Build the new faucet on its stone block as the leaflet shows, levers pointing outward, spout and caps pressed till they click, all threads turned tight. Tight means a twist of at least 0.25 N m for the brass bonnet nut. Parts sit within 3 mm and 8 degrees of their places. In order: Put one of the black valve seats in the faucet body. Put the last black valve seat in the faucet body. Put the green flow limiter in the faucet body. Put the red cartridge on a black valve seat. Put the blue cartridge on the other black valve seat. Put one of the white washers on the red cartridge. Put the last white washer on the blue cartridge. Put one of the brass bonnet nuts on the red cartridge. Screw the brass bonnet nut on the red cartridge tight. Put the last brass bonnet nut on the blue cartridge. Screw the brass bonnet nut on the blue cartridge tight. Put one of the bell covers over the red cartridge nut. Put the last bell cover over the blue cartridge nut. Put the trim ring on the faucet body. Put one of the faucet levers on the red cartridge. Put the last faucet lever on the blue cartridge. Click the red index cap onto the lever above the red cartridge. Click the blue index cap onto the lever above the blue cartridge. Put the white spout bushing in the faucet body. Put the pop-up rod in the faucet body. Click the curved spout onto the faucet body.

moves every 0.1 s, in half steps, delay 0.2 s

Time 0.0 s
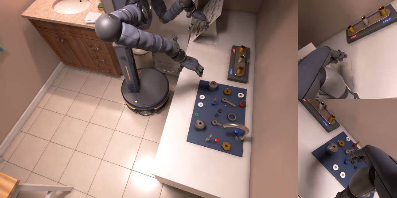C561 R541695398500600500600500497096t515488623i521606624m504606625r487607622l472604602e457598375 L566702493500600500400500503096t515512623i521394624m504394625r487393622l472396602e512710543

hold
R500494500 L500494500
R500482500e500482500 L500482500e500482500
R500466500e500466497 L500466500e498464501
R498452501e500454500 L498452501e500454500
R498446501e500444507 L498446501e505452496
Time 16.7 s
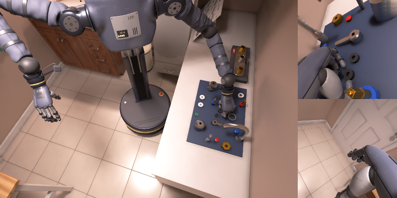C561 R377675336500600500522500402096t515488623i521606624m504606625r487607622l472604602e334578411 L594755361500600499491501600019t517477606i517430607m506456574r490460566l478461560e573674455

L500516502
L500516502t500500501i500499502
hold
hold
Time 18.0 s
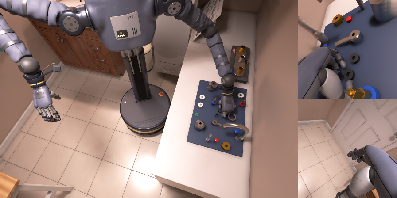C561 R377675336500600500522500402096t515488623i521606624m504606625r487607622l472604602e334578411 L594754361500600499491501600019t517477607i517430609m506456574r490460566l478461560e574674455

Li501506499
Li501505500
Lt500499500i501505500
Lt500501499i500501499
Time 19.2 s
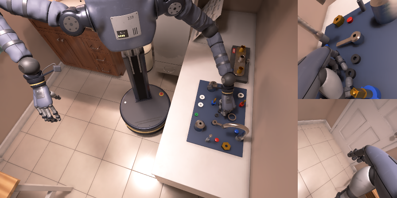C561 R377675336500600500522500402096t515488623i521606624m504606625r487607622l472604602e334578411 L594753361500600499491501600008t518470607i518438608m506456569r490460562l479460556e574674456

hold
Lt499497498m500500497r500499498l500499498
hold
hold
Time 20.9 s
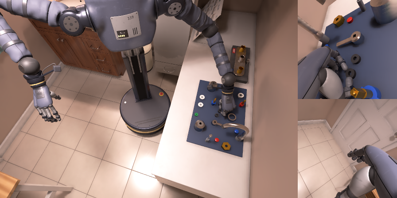C561 R377675336500600500522500402096t515488623i521606624m504606625r487607622l472604602e334578411 L594753361500600499491501600009t518470607i518438608m506455563r490458556l478458551e574673456

L507456512500494500500
L513454527500486500500
L522462549500476500500
L529476566500468502500e479492561
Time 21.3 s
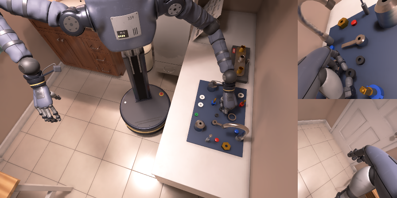C561 R377675336500600500522500402096t515488623i521606624m504606625r487607622l472604602e334578411 L595746363500600499488501599009t518470607i518438608m506455563r490458556l478458551e576671459

L532484574500464502500
L534486574502462500500
L534486574502464500500
L534486574500464500500
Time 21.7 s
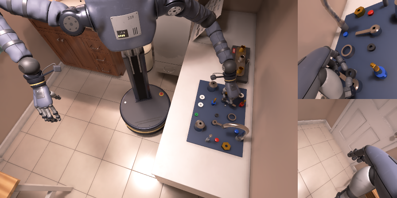C561 R377675336500600500522500402096t515488623i521606624m504606625r487607622l472604602e334578411 L601740377499600499465501593009t518470607i518438608m506455563r490458556l478458551e572668471

L534486574500462498500
L534484574500462498500
L532484574502464500500
L532486574502464500500
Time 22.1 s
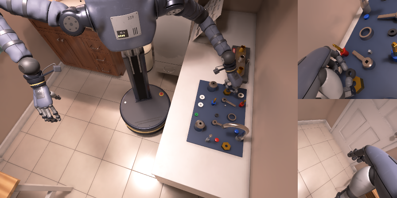C561 R377675336500600500522500402096t515488623i521606624m504606625r487607622l472604602e334578411 L609737393500600499440501580009t518470607i518438608m506455563r490458556l478458551e563669483

L534486574500464500500
L534484574500464500500
L534484572502464500500
L534486572502464500500
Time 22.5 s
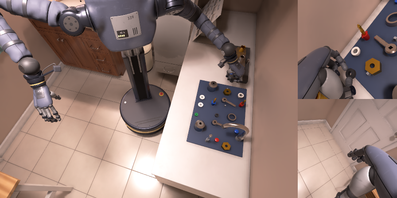C561 R377675336500600500522500402096t515488623i521606624m504606625r487607622l472604602e334578411 L616734409500600499421501561009t518470607i518438608m506455563r490458556l478458551e554670490

L534486574500464500500
L532484574500462500500
L532484574502462500500
L534484574502464498500
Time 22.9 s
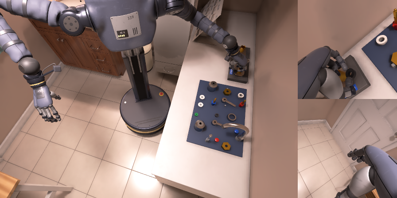C561 R377675336500600500522500402096t515488623i521606624m504606625r487607622l472604602e334578411 L624730425500600499407500537009t518470607i518438608m506455563r490458556l478458551e548671493

L534486574502464498500
L534484572500464500500
L534484572500464500500e500500502
L534486574502464500500e504498502
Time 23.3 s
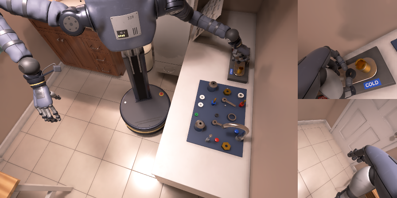C561 R377675336500600500522500402096t515488623i521606624m504606625r487607622l472604602e334578411 L631727441500600500401500510009t518470607i518438608m506455563r490458556l478458551e544672494

L534484574502464500500e506500498
L534484572500462500500e508500494
L534484572500462500500
L534484574502464500500
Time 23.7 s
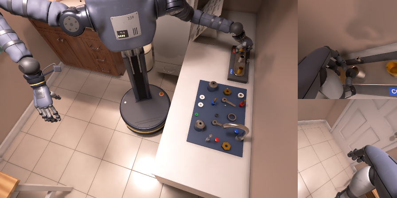C561 R377675336500600500522500402096t515488623i521606624m504606625r487607622l472604602e334578411 L638723457500600500401500483009t518470607i518438608m506455563r490458556l478458551e544672494

L534484574502464500500
L532486572500464500500
L529490564500466500500
L524496549502470498500
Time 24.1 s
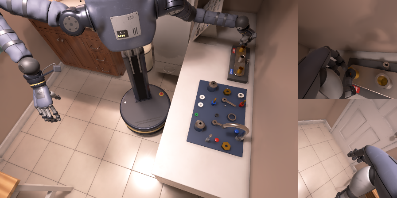C561 R377675336500600500522500402096t515488623i521606624m504606625r487607622l472604602e334578411 L646720473500600500410500456009t518470607i518438608m506455563r490458556l478458551e548672493

L516512531502482498500
L509526516
L502520506
L500508502
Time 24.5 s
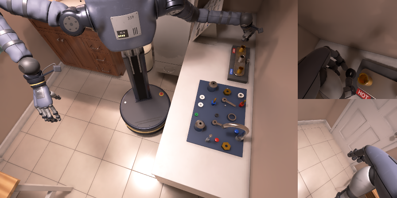C561 R377675336500600500522500402096t515488623i521606624m504606625r487607622l472604602e334578411 L650721482500600500419500441009t518470607i518438608m506455563r490458556l478458551e552672490

hold
hold
L498512498500500498500
L496526496500500494500
